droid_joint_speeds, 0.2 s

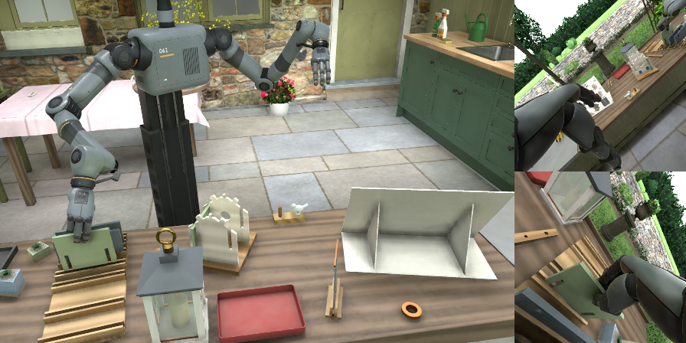R joints 7 62 -18 84 25 -56 37, 553 -596 964, -12 -29 -95, 92 -38 0, 3, tips 16 37 123, 24 56 124, 6 55 124, -13 40 60. L joints 11 41 32 116 77 -99 -26, 503 400 1205, 17 -14 -98, -74 63 -22, 96, tips 17 13 122, 29 -106 123, 6 -107 125, -18 -107 121. Torso joints 796. Base. Camera 1585 -753 1640, -70 54 -47, 62 78 -3

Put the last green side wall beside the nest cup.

[0.19, 0.09, 0.03, 0.26, 0.27, -0.26, -0.21, 1.00, 0.000, 0.000, 0.000, 0.000, 0.000, 0.000, 0.000, -0.007, -0.004, 0.000, 0.003, -0.005, 0.01, 0.00, -0.01, -0.02, -0.01, 0.01, 0.00, 0.00, 0.000, 0.000, 0.000, 0.000, 0.000, 0.000, 0.000, 0.000, 0.000, 0.000, 0.000, 0.000, 0.000, 0.000, 0.000, 0.00]
